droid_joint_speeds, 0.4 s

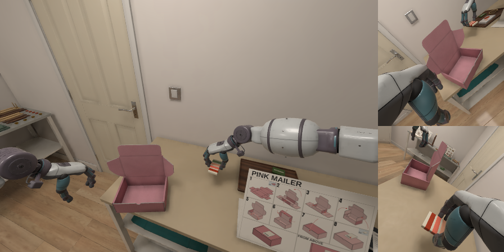R joints 97 53 -106 92 105 -36 -32, 722 -230 935, 0 0 -100, 52 85 0, 46, tips 22 23 153, 30 88 155, 6 89 154. L joints 44 70 -36 110 76 -61 -5, 609 385 986, -8 4 -100, -82 57 9, 62, tips 21 -17 154, 30 -99 155, 6 -99 155. Torso joints 541. Base. Camera 153 -12 1543, 85 -11 -52, -13 -99 0

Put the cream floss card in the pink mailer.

[0.09, -0.09, -0.15, 0.39, -0.43, 0.14, 0.54, 0.74, -0.004, -0.003, 0.001, 0.000, 0.000, 0.000, 0.000, 0.000, 0.000, 0.00, 0.00, 0.00, 0.00, 0.00, 0.00, 0.00, 0.47, 0.000, 0.000, 0.000, 0.000, 0.000, 0.000, 0.000, 0.000, 0.000, 0.001, 0.000, 0.000, 0.000]
